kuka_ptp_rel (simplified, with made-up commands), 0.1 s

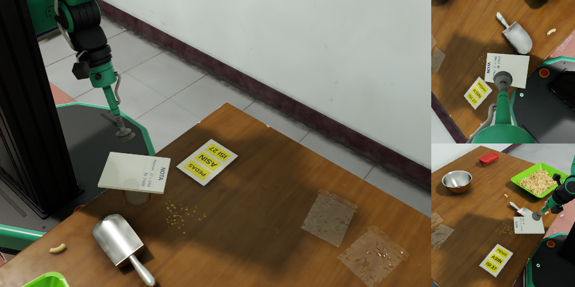R joints 101 5 58 121 -4 -28 -140, 14 -294 185, -4 -41 -91, -70 66 -27, 40. Torso joints 453. Camera -373 -814 803, 58 41 -70, 63 -77 7

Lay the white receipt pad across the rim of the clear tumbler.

PTP_REL {A1 0.06, A2 -0.92, A3 0.28, A4 1.16, A5 0.08, A6 -1.38, A7 -0.16}
